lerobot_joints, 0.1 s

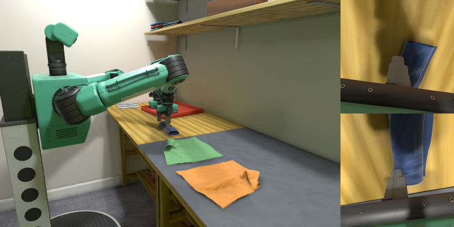R joints 111 22 -117 98 -73 69 -14, 577 -56 48, 1 0 -100, 99 -13 1, 0. L joints 96 27 -97 95 95 -85 -29, 597 91 48, 1 0 -100, 99 -12 1, 0. Torso joints 489. Base. Camera -46 -1173 443, 48 84 -25, 87 -50 0
{"right_j1.pos": 111.1, "right_j2.pos": 22.1, "right_j3.pos": -116.7, "right_j4.pos": 98.1, "right_j5.pos": -72.7, "right_j6.pos": 69.4, "right_j7.pos": -14.1, "right_grip.pos": 0, "left_j1.pos": 96.4, "left_j2.pos": 27.1, "left_j3.pos": -97.4, "left_j4.pos": 95.3, "left_j5.pos": 94.6, "left_j6.pos": -85.2, "left_j7.pos": -29.5, "left_grip.pos": 0, "t1.pos": 489.1, "forward.pos": 0.0, "left.pos": 0.0, "turn_left.pos": 0.0}

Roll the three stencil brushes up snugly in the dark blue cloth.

{"right_j1.pos": 109.5, "right_j2.pos": 21.7, "right_j3.pos": -118.0, "right_j4.pos": 98.7, "right_j5.pos": -74.3, "right_j6.pos": 67.4, "right_j7.pos": -13.0, "right_grip.pos": 0, "left_j1.pos": 94.5, "left_j2.pos": 27.3, "left_j3.pos": -98.3, "left_j4.pos": 95.8, "left_j5.pos": 92.9, "left_j6.pos": -83.7, "left_j7.pos": -29.0, "left_grip.pos": 0, "t1.pos": 494.3, "forward.pos": 0.1, "left.pos": -0.1, "turn_left.pos": 0.0}
